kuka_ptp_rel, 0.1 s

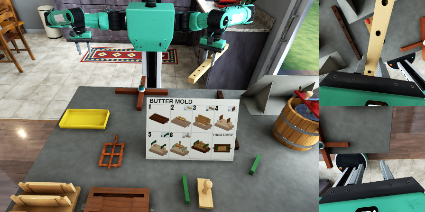R joints 106 80 -84 127 -75 105 41, 404 -384 285, 0 0 -100, 15 -99 0, 46. L joints 119 51 -104 94 108 -97 9, 598 316 337, 1 1 -100, -55 -84 -2, 30. Torso joints 589. Base. Camera 1465 60 787, -76 1 -65, -1 100 2

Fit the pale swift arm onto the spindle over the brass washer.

R: PTP_REL {A1 0.04, A2 -0.03, A3 0.03, A4 -0.03, A5 0.05, A6 0.05, A7 0.02}
L: PTP_REL {A1 0.04, A2 -1.52, A3 0.65, A4 2.24, A5 0.97, A6 0.66, A7 0.26}
L: GRIP(0.0)
